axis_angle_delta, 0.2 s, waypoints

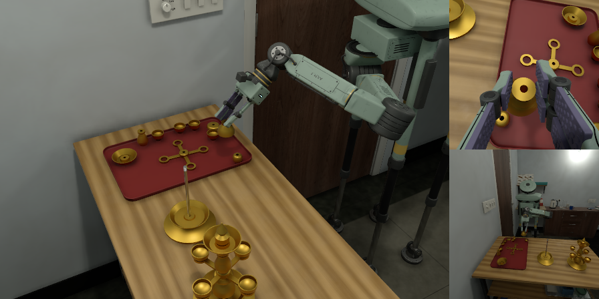R 747 86 163, 73 8 -68, 22 -97 12, 26. Base. Camera 1104 1181 915, -24 -76 -60, -95 32 -2

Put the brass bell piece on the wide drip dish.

position: 2.3 3.0 4.0; rotation: 0.11 -0.09 0.99 2.0; gripper: 1.4
base: 0.0 0.0 0.0
